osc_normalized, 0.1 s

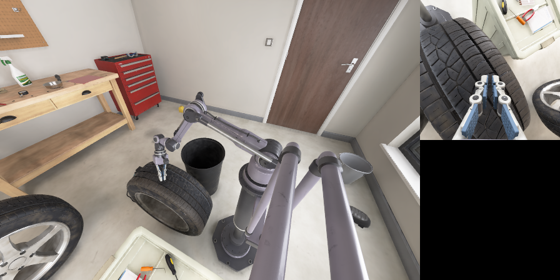R 510 77 680, -21 42 -89, 49 83 27, 7. Camera 37 403 1396, 33 -69 -64, -90 -43 0

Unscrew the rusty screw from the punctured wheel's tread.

[0.001, -0.003, -0.009, 0.000, 0.000, 0.000, 0.84]
